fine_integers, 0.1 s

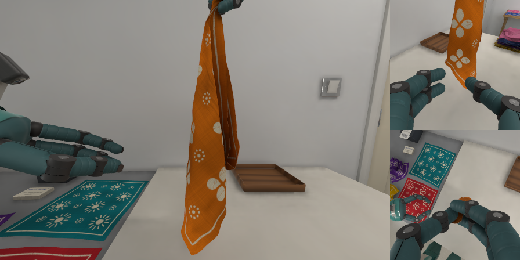R 446 -35 1256, 33 34 -88, 46 -87 -16, 0, tips 0 -4 143, 12 2 144, -12 7 146. L 388 121 1017, 48 -79 -38, -86 -51 -2, 26, tips 0 22 146, 12 -21 147, -12 -21 147. Base. Head 0 8. Camera 200 0 1084, 99 0 -14, 0 -100 0
44613,-3472,125621,-27462,-6225,-5951,0,0,-434,14273,1152,205,14403,-1151,739,14632,38765,12101,101659,19455,-11215,13205,2639,0,2231,14566,1151,-2109,14666,-1152,-2125,14695,0,0,0,10,1387

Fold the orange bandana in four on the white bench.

44611,-3475,125628,-27461,-6225,-5952,0,0,522,13763,1151,-351,14171,-1152,-432,14117,38764,12101,101658,19455,-11215,13204,2643,0,2260,14567,1152,-2150,14662,-1151,-2154,14691,3,-19,0,10,1384
